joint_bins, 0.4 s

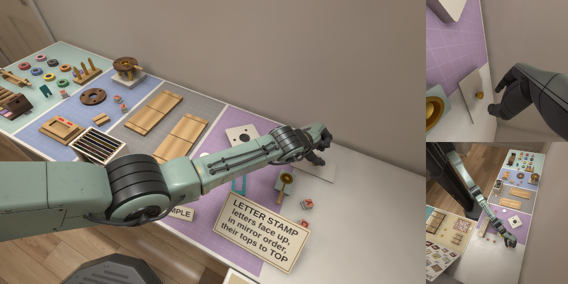R joints 52 49 38 10 -27 -69, 619 -695 69, 0 -74 -67, 99 -7 8, 21, tips 20 28 149, 20 84 150, 8 53 89, -13 49 79. Torso joints 601. Base. Camera 155 -409 619, 61 9 -78, 20 -98 5

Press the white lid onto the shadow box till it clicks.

128 126 134 127 124 129 46 128 128 128 128 128 128 128 128 128 128 128 128 114 128 128 128
